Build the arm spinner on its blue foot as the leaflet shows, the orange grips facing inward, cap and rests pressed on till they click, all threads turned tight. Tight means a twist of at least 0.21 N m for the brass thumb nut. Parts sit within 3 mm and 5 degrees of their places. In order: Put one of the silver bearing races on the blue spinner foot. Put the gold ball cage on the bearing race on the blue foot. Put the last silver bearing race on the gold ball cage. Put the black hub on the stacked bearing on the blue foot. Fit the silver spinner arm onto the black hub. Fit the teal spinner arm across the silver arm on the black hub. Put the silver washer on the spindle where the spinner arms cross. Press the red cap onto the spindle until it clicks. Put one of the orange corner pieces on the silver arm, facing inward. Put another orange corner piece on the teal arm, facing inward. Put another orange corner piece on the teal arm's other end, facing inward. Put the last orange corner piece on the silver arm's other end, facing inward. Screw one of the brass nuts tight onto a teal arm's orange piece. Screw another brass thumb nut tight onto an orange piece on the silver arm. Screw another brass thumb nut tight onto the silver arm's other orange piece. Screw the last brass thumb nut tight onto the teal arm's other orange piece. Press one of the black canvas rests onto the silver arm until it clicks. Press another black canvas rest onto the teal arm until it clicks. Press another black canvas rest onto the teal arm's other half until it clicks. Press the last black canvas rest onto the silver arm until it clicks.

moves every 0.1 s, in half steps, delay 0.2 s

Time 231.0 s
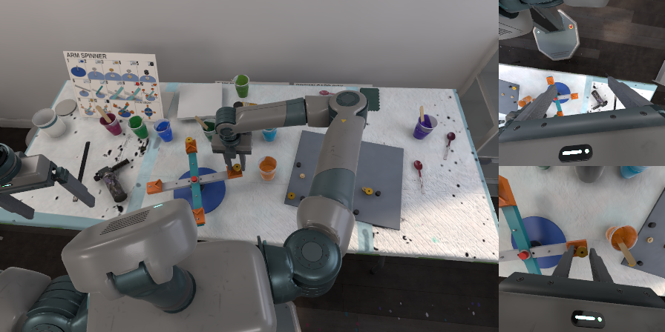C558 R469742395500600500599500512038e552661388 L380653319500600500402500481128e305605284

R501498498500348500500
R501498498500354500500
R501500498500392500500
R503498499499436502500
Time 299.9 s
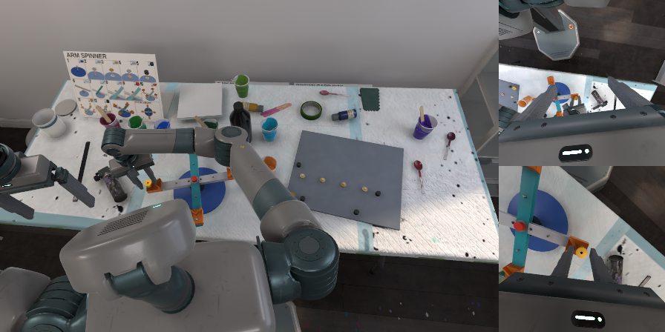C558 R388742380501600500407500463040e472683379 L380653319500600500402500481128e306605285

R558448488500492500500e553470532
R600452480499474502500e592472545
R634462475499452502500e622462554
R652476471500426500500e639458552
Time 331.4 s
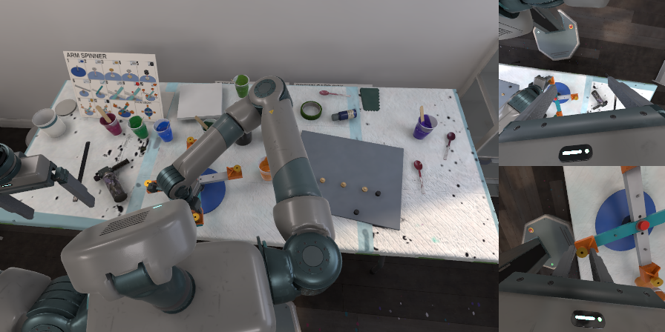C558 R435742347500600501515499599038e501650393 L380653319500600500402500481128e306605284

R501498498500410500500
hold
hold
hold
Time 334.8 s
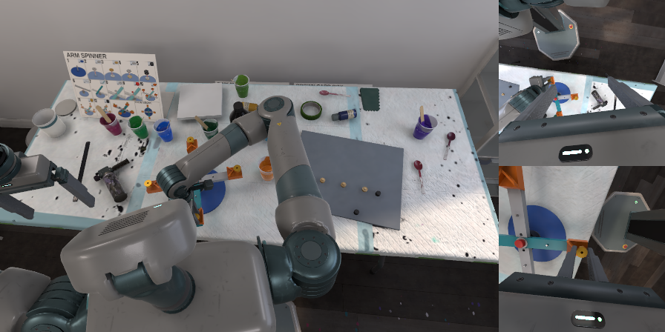C558 R435742347501600500500500400027e506668392 L380653319500600500402500481128e305605284

R504500498499654502500e511538493
R504500498500654500500
R501500498500654500500
R501500498500654500500
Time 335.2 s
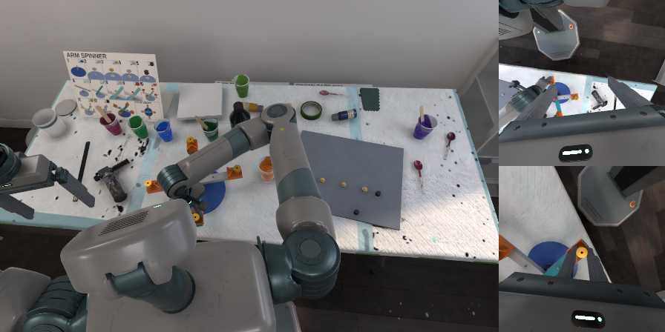C558 R435742347500600500427500431027e507675391 L380653319500600500402500481128e305605284

R501498498500654500500
R503500499500654500500
R503500499499632502500
R504500498500590500500
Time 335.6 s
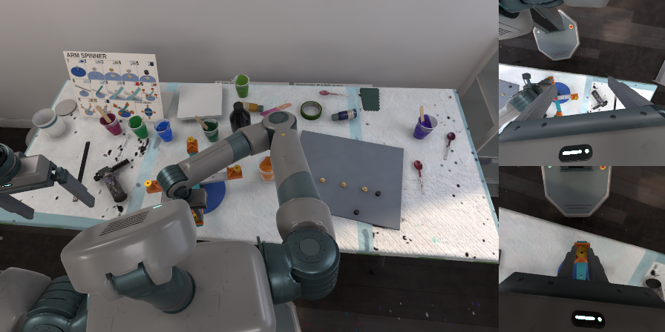C558 R435742347500600500400500506027e508681389 L380653319500600500402500481128e306605284

R503500499500548500512
R501500498500518500500
R501498498
hold
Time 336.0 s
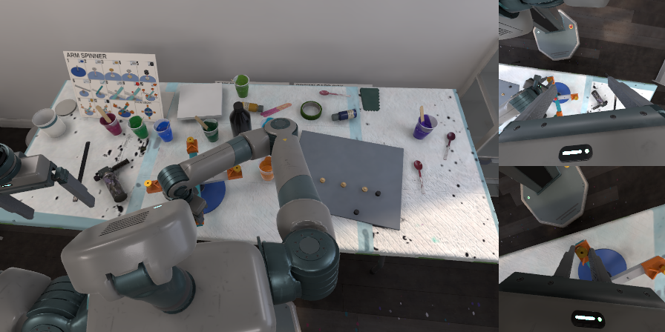C558 R435743347500600500415500553039e508687388 L380653319500600500402500481128e306605284

R502498497500480500500
R504498498500440500500
R503498499500400500500e500464512
R503498499500372500500
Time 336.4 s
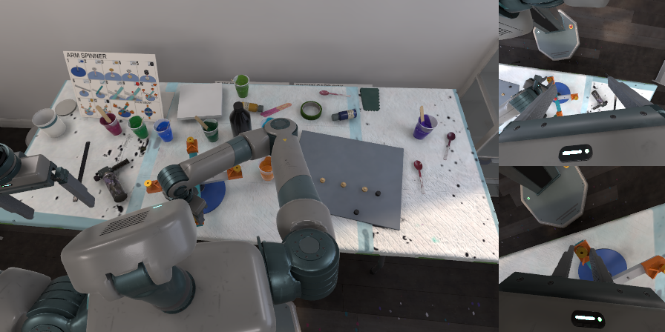C558 R435742346500600500411500546039e508686388 L380653319500600500402500481128e306605284

R503498499500360500500
R501498498500356500500
R501498498499354502500
R501498498500354500500
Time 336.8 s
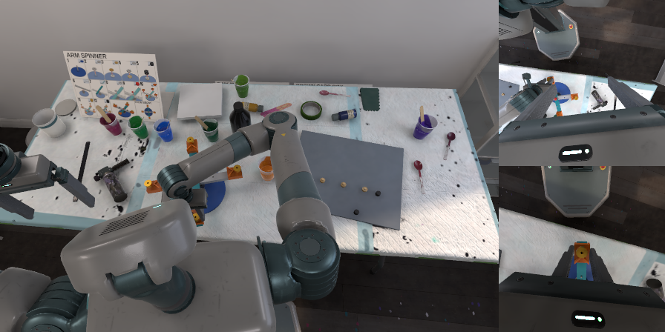C558 R435742347500600500401500487039e508681389 L380653319500600500402500481128e305605284

R503498499500354500500
R503498499500356500500e497458510
R503498499500356500500
R503498499500356500500
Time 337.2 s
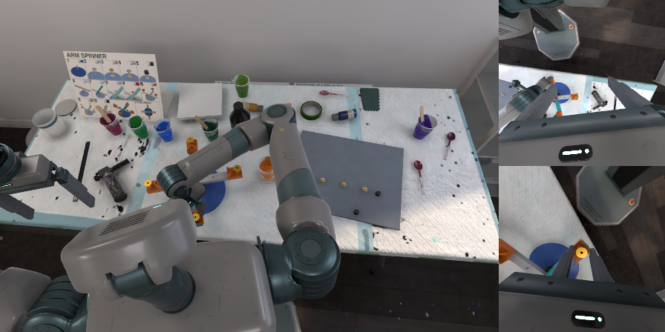C558 R435742347500600500439500421039e507675391 L380653319500600500402500481128e305605284

R502498497500354500500
R502498497500354500500
R502498497500354500500
R503498499500354500500
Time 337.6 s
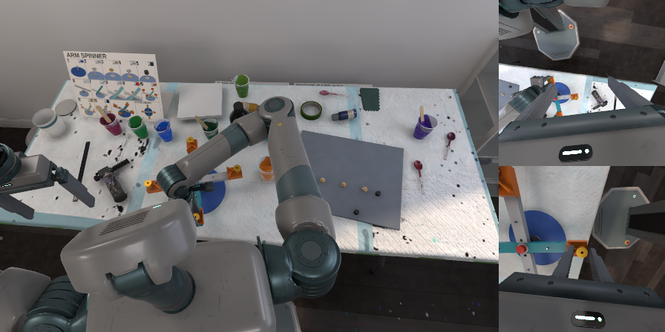C558 R435742346501600500521500402039e506668392 L380653319500600500402500481128e305605284

R503498499500354500500
R503498499500354500500e495462504
R503498499500354500500
R501500498500356500500
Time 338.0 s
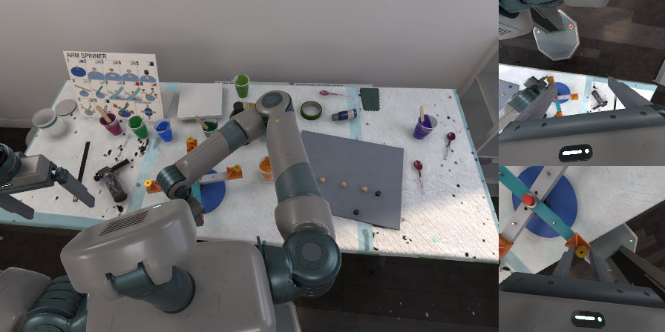C558 R435742347501600500583500445039e504662393 L380653319500600500402500481128e305605284

R501498498500356500500
R501500498500356500500
R503498499500354500500
R503498499500354500500
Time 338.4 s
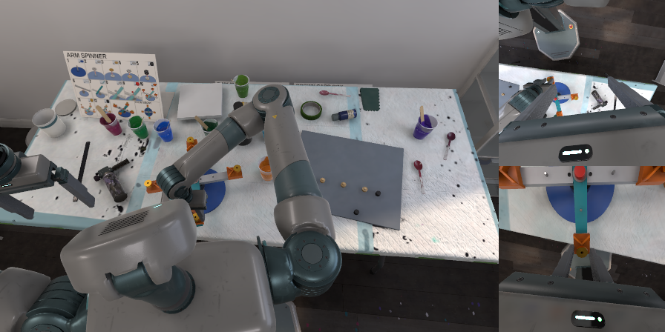C558 R435742347501600501598499519039e503657393 L380653319500600500402500481128e305605284

R503498499500354500500
R501498498499354502500
R501498498500374500500
R501498498500414500500
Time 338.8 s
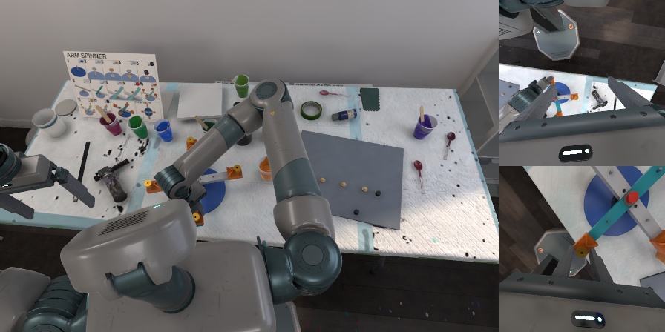C558 R435743347500600501557499582039e502652393 L380653319500600500402500481128e305605284

hold
hold
hold
hold
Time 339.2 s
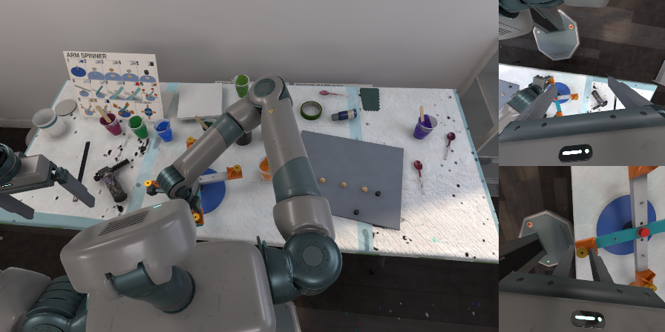C558 R435742347500600501524499597039e501650393 L380653319500600500402500481128e305605284

hold
R504498498500500500462
R504498498500508500500
R504498498500544500500
R504498498500586500500e508514502
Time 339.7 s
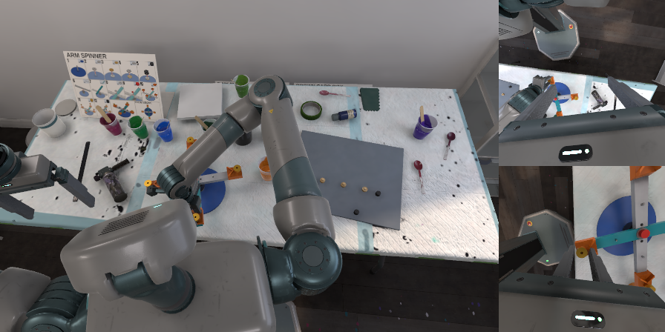C558 R435742347500600501523499597027e501650393 L380653319500600500402500481128e305605284

R504498498499620502500
R504496498499636502500
R502496497500642500500
R502498497500644500500
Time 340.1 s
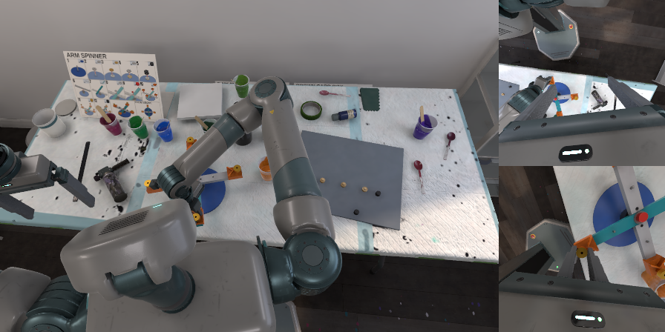C558 R435742347500600501554499584027e502652393 L380653319500600500402500481128e305605284

R501498498500644500500
R501498498500646500500
R503498499500646500500
R504498498500646500500e508530498
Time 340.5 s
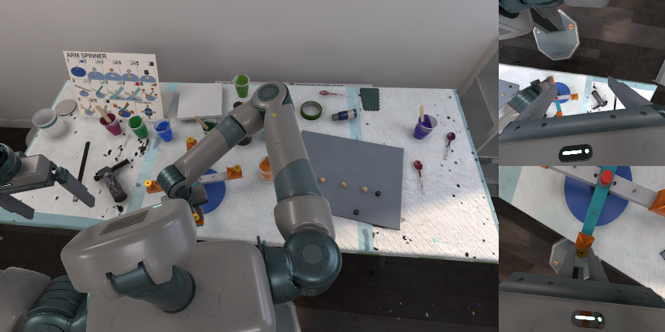C558 R435742347500600500599500515027e504658393 L380653319500600500402500481128e305605284

R504498498500646500500
R501498498500646500500
R501498498500646500500
R501498498502646501500
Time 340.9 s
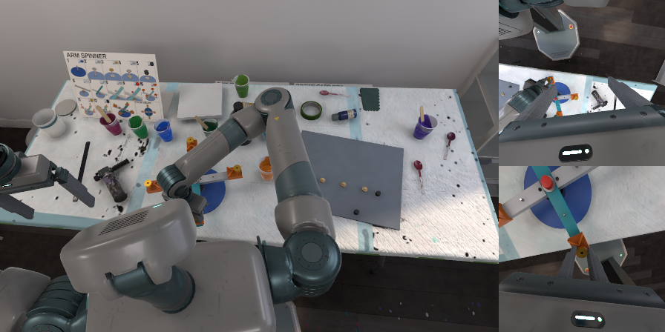C558 R435742347501600500581499441027e505663393 L380653319500600500402500481128e305605284

R503498499502646501500
R501498498502646501500e505530496
R503498499500646500500
R503498499500640500500
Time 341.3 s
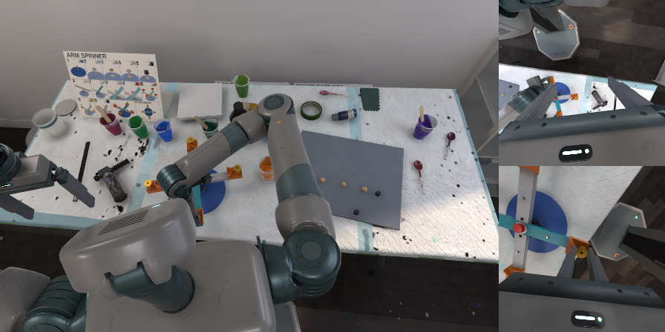C558 R435742346501600500516499401027e506668392 L380653319500600500402500481128e305605284

R503498499500470500500
hold
hold
hold
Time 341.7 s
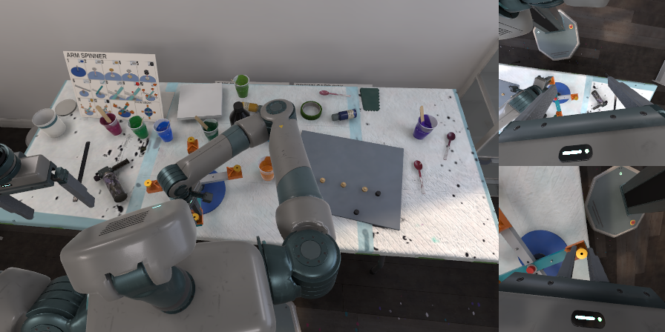C558 R435742346500600499463499407027e507671392 L380653319500600500402500481128e305605284

hold
R501498498500506500500
R501498498500526500500
R501498498500540500500
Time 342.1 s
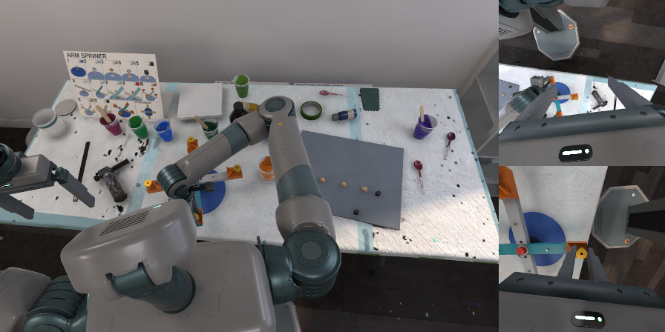C558 R435742347501600499500499400027e506668392 L380653319500600500402500481128e305605284

R503500499500546500500
R503500499500548500500
R503500499502548501500
R503498499502548501500
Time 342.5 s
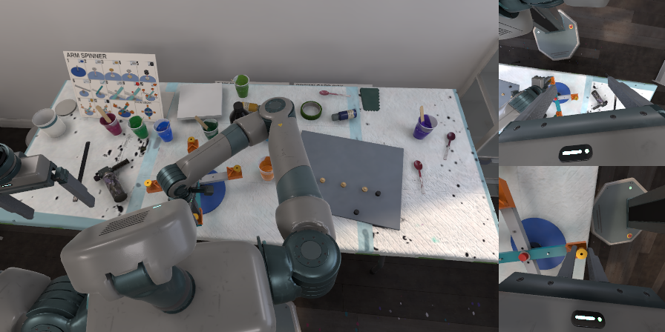C558 R435742346500600499484499401026e506670392 L380653319500600500402500481128e305605284

R503498499502546501500
R502498501500534500500
hold
hold
